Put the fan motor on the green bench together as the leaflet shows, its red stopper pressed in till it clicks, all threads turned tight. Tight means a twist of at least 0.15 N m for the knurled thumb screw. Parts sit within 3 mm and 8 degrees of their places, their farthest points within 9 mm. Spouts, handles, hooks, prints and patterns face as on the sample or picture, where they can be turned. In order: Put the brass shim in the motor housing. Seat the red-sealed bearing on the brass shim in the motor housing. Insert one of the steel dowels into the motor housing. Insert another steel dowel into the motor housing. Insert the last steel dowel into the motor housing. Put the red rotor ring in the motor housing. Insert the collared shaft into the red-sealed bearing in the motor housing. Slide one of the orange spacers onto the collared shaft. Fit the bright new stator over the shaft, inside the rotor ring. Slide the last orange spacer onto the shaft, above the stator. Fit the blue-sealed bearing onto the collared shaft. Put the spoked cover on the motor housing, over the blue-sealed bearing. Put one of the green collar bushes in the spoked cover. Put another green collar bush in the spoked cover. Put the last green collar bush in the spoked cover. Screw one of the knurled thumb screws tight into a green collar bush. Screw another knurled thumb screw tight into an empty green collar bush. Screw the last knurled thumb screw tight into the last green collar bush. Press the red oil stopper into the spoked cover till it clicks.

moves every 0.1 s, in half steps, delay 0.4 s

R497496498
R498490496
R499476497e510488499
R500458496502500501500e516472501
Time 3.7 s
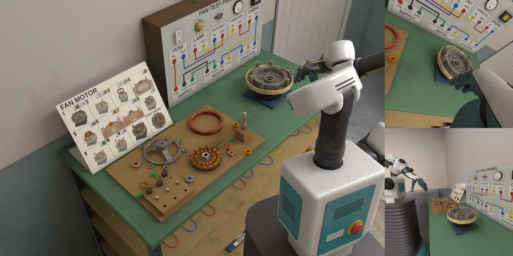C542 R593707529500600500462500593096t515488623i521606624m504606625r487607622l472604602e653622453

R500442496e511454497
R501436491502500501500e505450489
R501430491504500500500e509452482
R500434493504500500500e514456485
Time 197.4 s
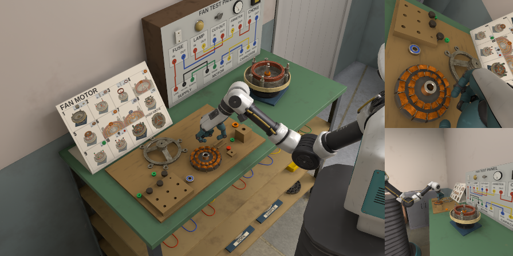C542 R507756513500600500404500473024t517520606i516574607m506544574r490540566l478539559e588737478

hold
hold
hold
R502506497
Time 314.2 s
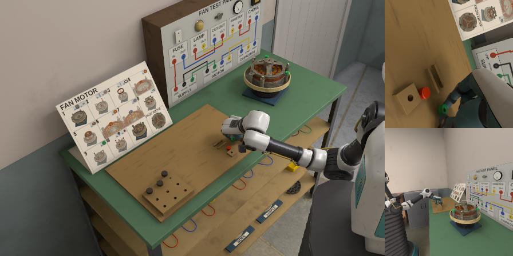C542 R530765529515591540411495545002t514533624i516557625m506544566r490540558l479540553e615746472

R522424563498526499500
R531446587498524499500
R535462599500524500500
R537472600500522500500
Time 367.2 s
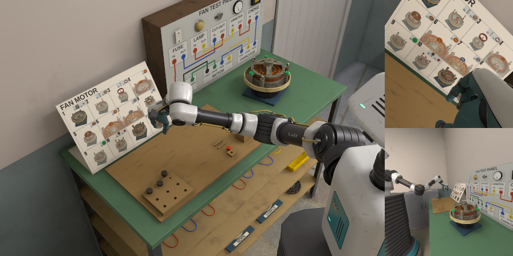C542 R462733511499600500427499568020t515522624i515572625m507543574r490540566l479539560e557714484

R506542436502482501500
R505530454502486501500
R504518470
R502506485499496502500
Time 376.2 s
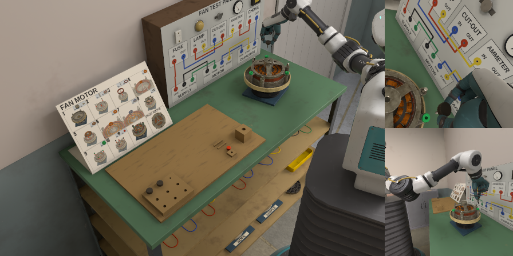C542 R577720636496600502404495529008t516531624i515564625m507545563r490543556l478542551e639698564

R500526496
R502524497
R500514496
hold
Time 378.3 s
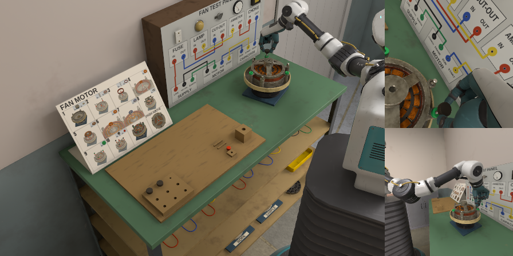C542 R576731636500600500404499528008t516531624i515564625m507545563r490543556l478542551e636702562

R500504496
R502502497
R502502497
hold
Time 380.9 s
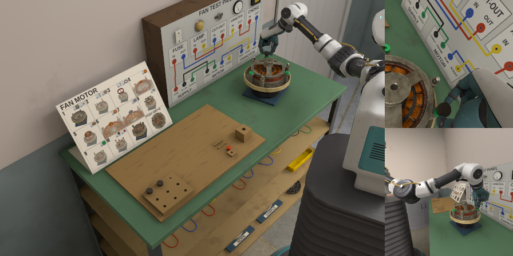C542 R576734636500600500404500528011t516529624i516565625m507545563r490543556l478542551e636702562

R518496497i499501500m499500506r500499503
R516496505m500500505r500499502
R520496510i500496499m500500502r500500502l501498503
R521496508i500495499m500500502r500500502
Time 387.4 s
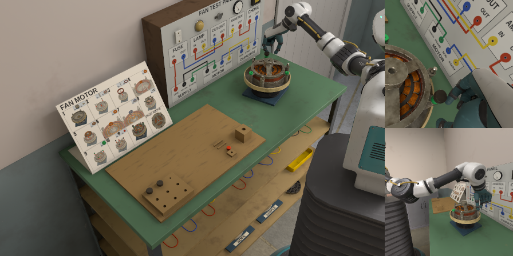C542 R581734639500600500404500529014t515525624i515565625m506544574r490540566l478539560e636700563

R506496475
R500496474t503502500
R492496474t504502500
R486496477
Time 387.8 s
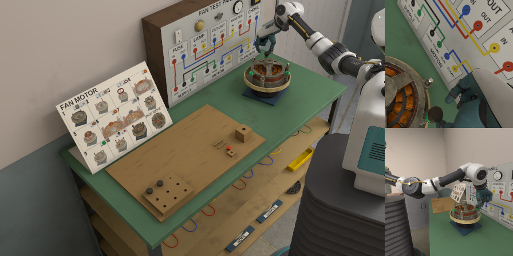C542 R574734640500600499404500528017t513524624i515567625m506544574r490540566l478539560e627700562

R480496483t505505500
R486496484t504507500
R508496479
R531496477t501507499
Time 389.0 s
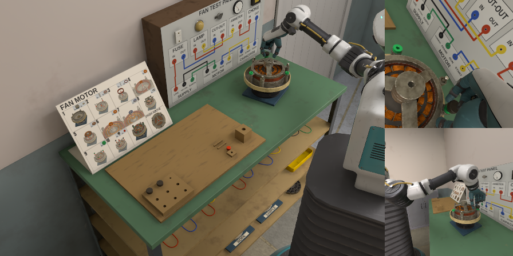C542 R578734631500600499404500528016t516526624i516570625m506544574r490540566l478539560e645703561

R523496509i500494499
R515498509i501493499
R495498516i501492499
R472498515i501494499
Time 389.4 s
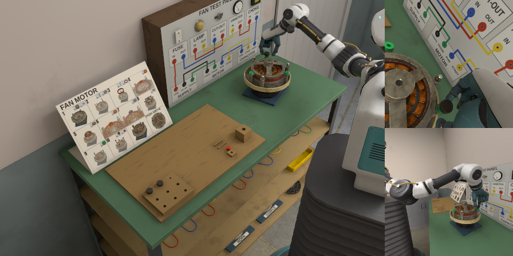C542 R578734635500600499404500528017t515525624i515571626m506544574r490540566l478539560e639702562

R455496505i500499500
R462496493i500503500
R483496485
R503496480
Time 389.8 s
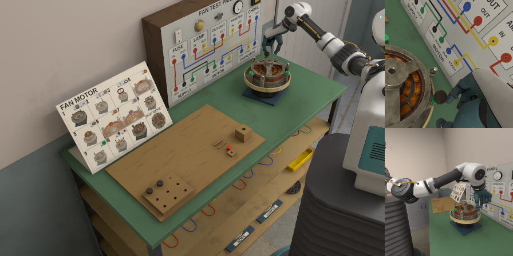C542 R581734639500600499404500529015t515525624i515566625m506544574r490540566l478539560e636700563

R506496475
R501496472t504502500
R492496474
R486496477t505503500
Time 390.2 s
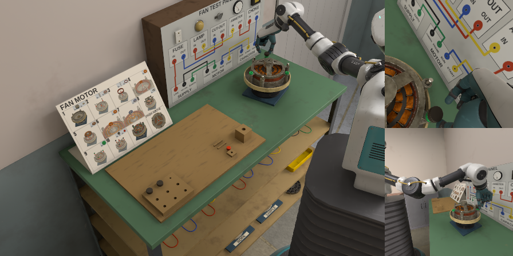C542 R574734640500600499404500528017t513524624i515567625m506544574r490540566l478539560e627700562

R480496483
R486496484t504506499
R509498485t502508499
R528498489t501508499
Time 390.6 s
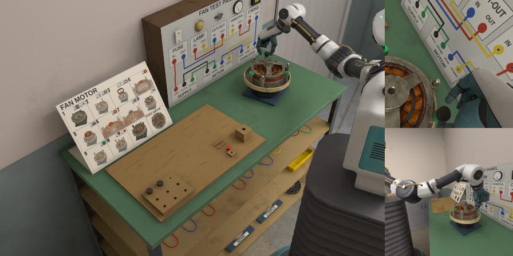C542 R574734636500600500404500528018t513523625i515568625m506544574r490540566l478539560e633703561

R530496509t499503499
R518494520t498498500
Rt498497500
R501496503
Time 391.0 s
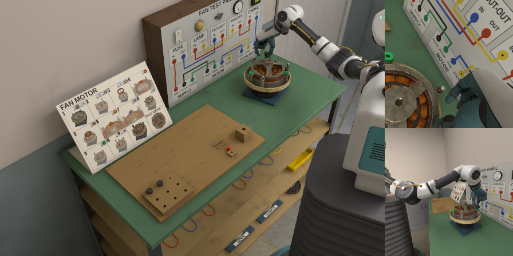C542 R572735633500600500404500528015t517525624i515568625m506544574r490540566l478539560e635705561

hold
hold
hold
hold
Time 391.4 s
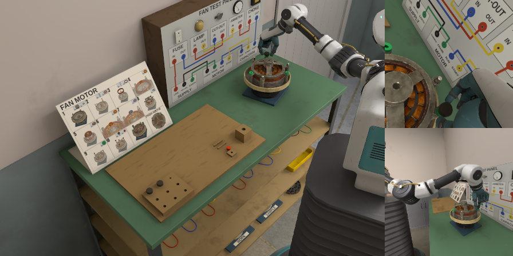C542 R576735635500600499404500528014t516527624i515568625m506544574r490540566l478539560e636703562

R503496495t499504500i499497500
hold
Ri500497500
R502494497500506500500t500503500i500501500
R503496495500534500500t500503500
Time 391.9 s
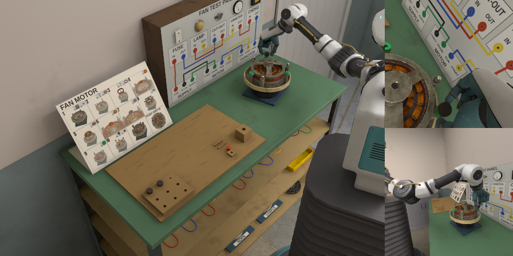C542 R576735636500600499404500528015t516526624i515568625m506544574r490540566l478539560e636703562

R503496495500564500500t500503500
R501496494500582500500t501509497i502489497m500500499r500500499l501501499
R499496494502586501500t503520493i504477493m500500497r500500497l501501497
R499496494502586501500t504530486i506466485
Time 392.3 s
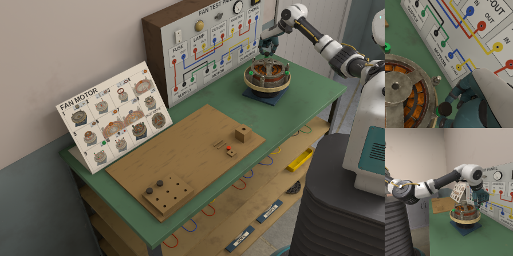C542 R576735636500600499404500529011t515530624i515567625m506544574r490540566l478539560e637703562

R499496494500586500500t504530486m500500497r500500497l501500497
R499496494498584499500t505531486m500500497r500500497
R499494497500586500500m500500497r500500497l500500498
R499494497501586498500i506469486m500500497r500500497l500500498
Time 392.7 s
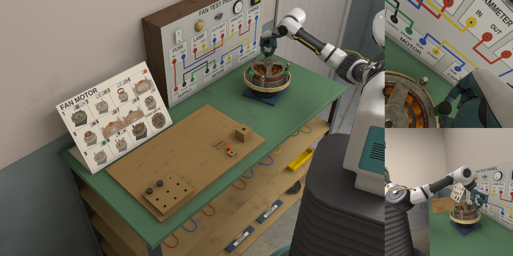C542 R577735635500600500431500572007t515533623i516565625m506544573r490541565l479539558e643709559

R499496497499586497500
R499496497499584497500m500500497r500500497l500501498
R499494497500586500500
R501494498500586500500t506532485m500500497r499501498l500501498
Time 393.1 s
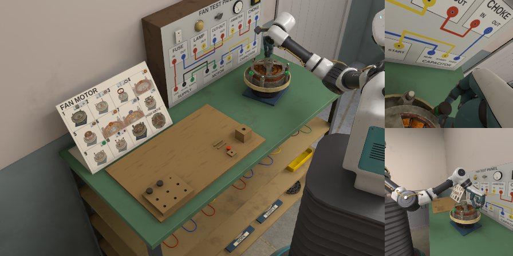C542 R577735635499600500491500600006t514533624i515564625m507544568r490540561l479540555e631716554

R501494498499580497500t504525490i504477491r500501499
R502494497499552497500t501509498i501492498m500500501r500500501l500500501
Rt500499500i500502500
R502494497500504500500t501497500i500503500
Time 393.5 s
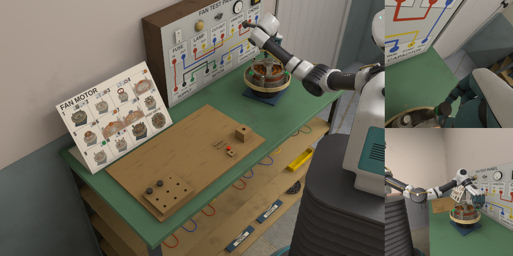C542 R576735635499600500548501588006t514532624i515564625m507544565r491540558l479541553e611714550

Rt501498500i500504500
hold
R500498496500494500500i500499500
R502498497500466500500
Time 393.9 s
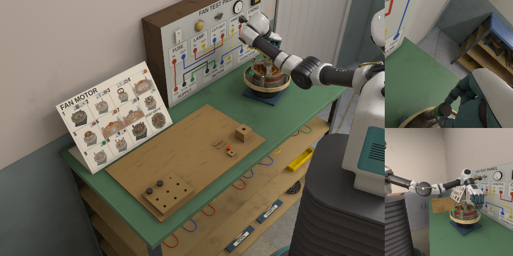C542 R576735635500600500572500569010t513530624i515565625m507544565r490541559l478541553e600705550

R504498498500436500500t501497500m500500502r500500502l500499501
R504496498500414500500i500501500r500499503l500500503
R502494497499406502500i500501500m500500502
R502494497499402502500m500500502r500500502l500500503
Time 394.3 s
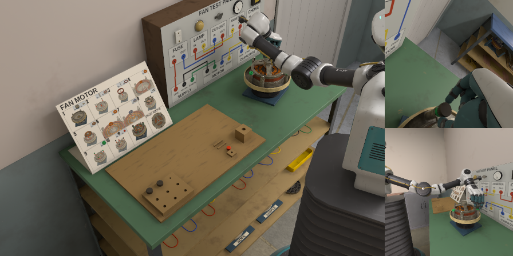C542 R576735635500600500570500571012t513528624i515567625m507544566r490541559l478541553e600705550

R501496498499402502500t501500500m500500502r500500502
R499496497501400503500m500500502r500500502l500500502
R499496497501400503500i500501500m500500502r500500502
R501494498499402502500m500500502r500500502
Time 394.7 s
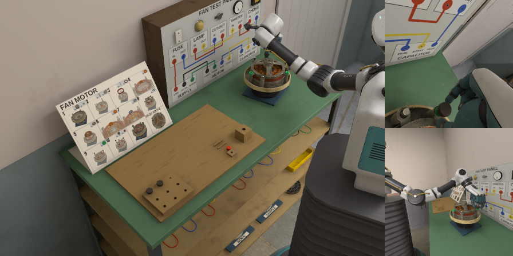C542 R577735635500600499518500598015t514525624i515567625m507544568r490540562l478540556e616716551

R501494498499406502500m500500502r500500502l501499502
R500494500501408503500m499500502
R500494500499414502500m499500502
R500494500499426502500m500500502
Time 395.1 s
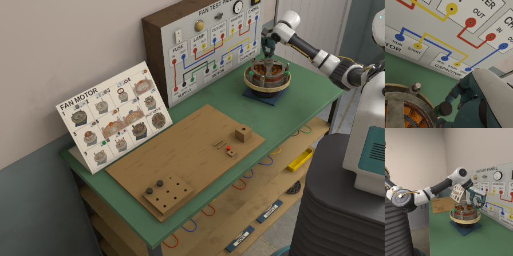C542 R577735635501600500450501586015t515525624i515568625m507544570r490540564l478540558e638714556

R499496497499456502500m500500502
hold
hold
R503494495502500501500
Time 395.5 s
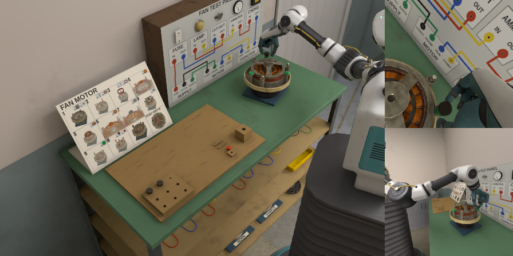C542 R577734635501600500409501541016t515525624i515569625m506543572r490540566l479539560e641705561

hold
hold
R499498497t500502500
Rt500504500i500497500
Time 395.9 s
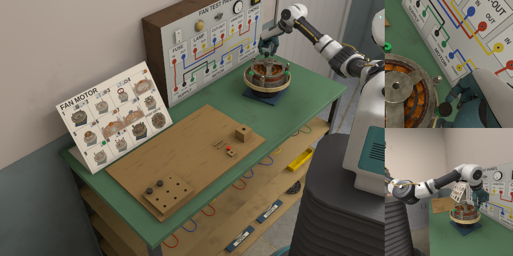C542 R576735635500600500404500529016t515525624i515569625m506543574r490540566l479539560e637703562

R499496497t500504500
R501496498500506500500t500504500i500497500
R502496497500534500500t500504500i500497500
R503496495500564500500t500499500i500497500
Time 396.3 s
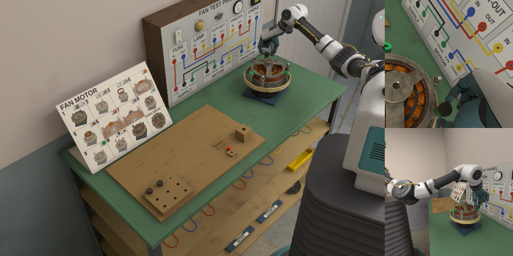C542 R576735635500600500404500529015t515526624i515569625m506543574r490540566l479539560e637703562

R501496494500580500500t500499500i500501500
R500496496500584500500t502512497i502488497m500500499r500501499l500500499
R499496497500586500500t503526491i504476491m500500497r500500497l500500497
R500496496500586500500t504533485i505468485
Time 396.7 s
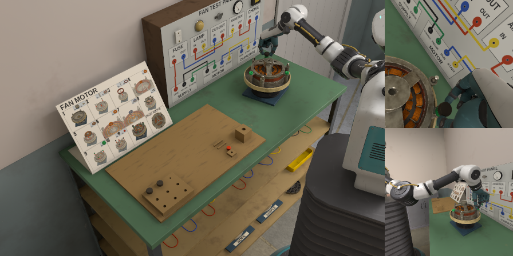C542 R576735636500600500407500537010t515530624i516566625m506543574r490540566l479539560e639704561

R500496496500586500500m500500497r500500497l501500497
R499496497500586500500t506532485m500500497r500500497l501501498
R499494497501586498500m500500497l501501498
R499494497501586498500m500500497r500500497l500500498
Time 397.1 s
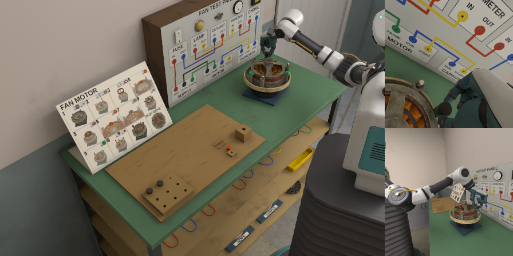C542 R577735635500600500448500586007t514532624i518564625m506543572r491540564l479539558e641711558

R501496498501584498500
R501494498500584500500i505470486m500500497r499500497l500500498
R501494498498584499500
R501494498499580497500t505527489i504475490m500500498r500501499
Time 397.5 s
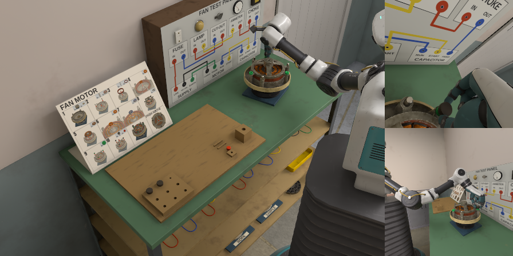C542 R576735635499600500506500600006t514532624i516563625m506544568r491540561l479540555e625717553

R502494497499552497500t502511497i502490497m500500501
R502494497501522498500t500499500i500501500m500500502r500500501l500500501
Rt501497500i499503500
R502496497500500500500t501497500i500503500
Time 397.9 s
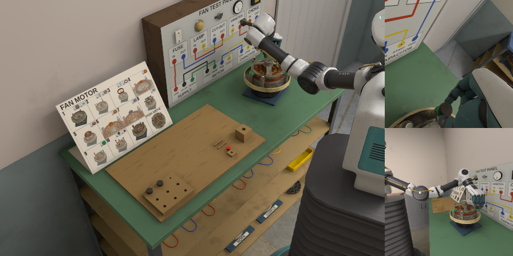C542 R576735635499600500554501584006t514532624i515563624m506544565r490540558l479540553e606711550

Ri500502500
R500496496500496500500i500499500
R502496497500470500500i500498500
R502496497499438502500t501497500i500499500m500500503r500500503l500500502
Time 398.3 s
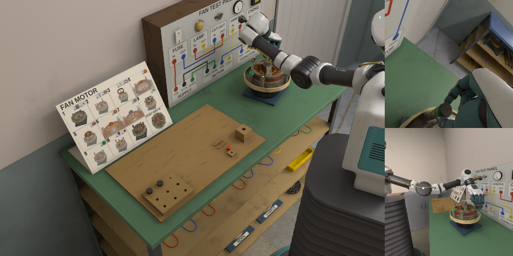C542 R576735635500600500573500568011t513529624i516566625m506544567r490540559l478540554e599705550

R504496498500414500500i499500500m500499503
R504496498500406500500m500500502r500500503
R502496497500402500500m500500502r500500502l501499502
R501496498499400502500i500501500m500500502r500500502l501499503
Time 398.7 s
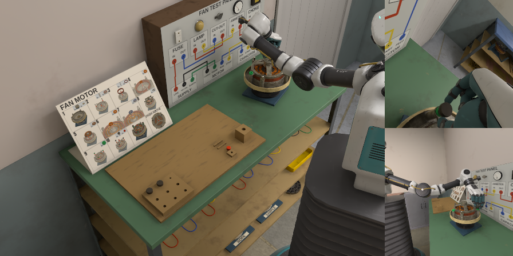C542 R576735635500600500563500578012t514528624i516566625m506544567r490540559l478540554e601707550

R501496498499400502500m500500502r500500502
R501494498501400503500i500501500m500500502r500500502l500500502
R501494498501402503500m500500502r500500502
R501494498498404503500m500500502l500500501
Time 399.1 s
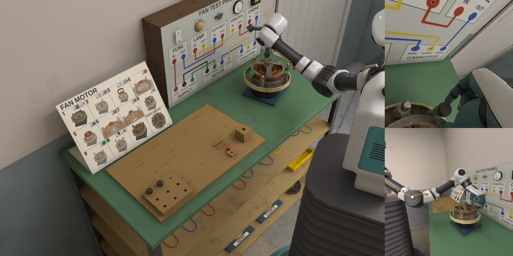C542 R577735635501600500502500600015t515525624i515566625m506543570r490540563l479539557e621717552

R500494500498410503500m500501502
R500494500499414502500
R500496500501424503500
R499496497501452503500
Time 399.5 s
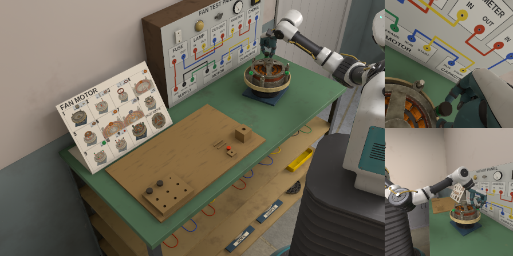C542 R577735635501600500437500578015t515525624i515568625m506543572r490540565l479539559e640712557

hold
hold
hold
hold
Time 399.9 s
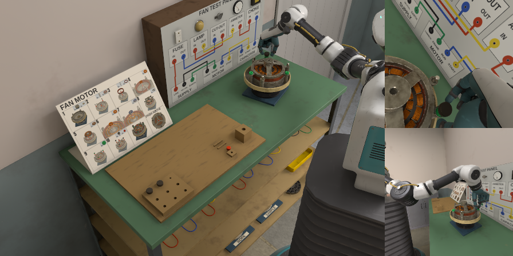C542 R576735636500600500405500532016t515525624i515568625m507543574r490540566l479539559e638704561

Rt501504500i500496500
R502494497
Ri500496500
R503494495500504500500t500503500i500501500
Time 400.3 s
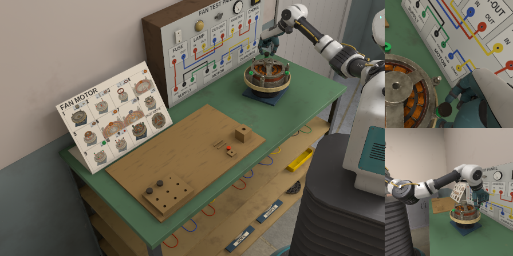C542 R576735636500600500404500529016t515525624i515568625m507544574r490540566l479539559e637703562

R503496495500532500500t500503501
R503496495501564498500
R501496494500582500500t500504500
R500496496500584500500t501511496i501488497m500500499r500501499l500500499
